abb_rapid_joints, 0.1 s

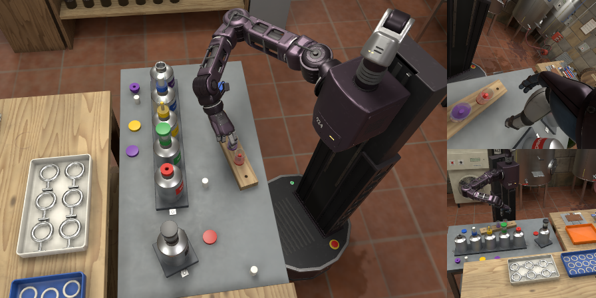R joints 69 74 -80 119 112 -64 -63, 352 -194 203, 0 0 -100, -16 99 0, 63, tips 13 2 105, 20 77 106, 6 77 105, -9 34 55, -18 33 50. Torso joints 701. Base. Camera 715 400 1250, -27 -45 -85, -88 47 4
MoveAbsJ [68.9,73.6,-80.2,119.1,112.1,-63.8,-63.0], vmax, fine, tool0;
g_MoveTo 62.7;
Set_thumb [13.0,1.7,104.9];
Set_index [20.2,77.2,105.7];
Set_middle [5.5,76.9,105.4];
Set_ring [-8.6,33.9,55.4];
Set_little [-17.8,32.9,49.8];
Set_torso [701.4];
Set_base [0.0,0.0,0.0];

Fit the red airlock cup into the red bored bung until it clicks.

MoveAbsJ [65.2,72.3,-83.0,122.2,109.5,-63.6,-69.7], vmax, fine, tool0;
g_MoveTo 63.2;
Set_thumb [13.1,1.6,104.8];
Set_index [19.4,76.8,105.6];
Set_middle [5.5,77.1,105.4];
Set_ring [-8.7,33.9,55.6];
Set_little [-17.4,32.9,49.5];
